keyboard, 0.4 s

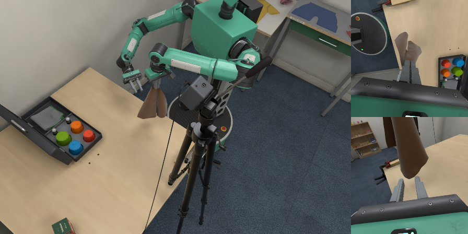R -91 1231 1058, 49 31 -81, -86 0 -52, 26. L 12 1001 898, 0 100 0, -82 0 -57, 2. Base. Camera 1418, 9 81 58, 99 -11 0

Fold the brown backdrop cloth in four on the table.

L> x2
